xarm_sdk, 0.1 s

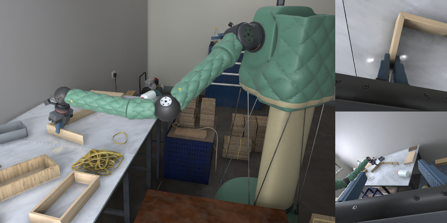R 612 -51 1179, 22 97 -7, 93 -23 -30, 110. L 386 1111 786, 27 16 -95, 51 -86 0, 8. Camera -1003 1295 1426, 80 -47 -37, -50 -87 3
right.set_servo_cartesian([612.2, -51.0, 1178.5, -103.7, -72.3, 0.4])
right.set_gripper_position(850)
left.set_servo_cartesian([385.8, 1110.8, 786.1, -180.0, -18.1, 30.7])
left.set_gripper_position(63)

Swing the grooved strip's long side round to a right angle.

right.set_servo_cartesian([612.1, -51.2, 1178.5, -103.5, -72.3, 0.2])
left.set_servo_cartesian([382.0, 1105.5, 784.9, -178.1, -18.1, 32.9])
left.set_gripper_position(0)
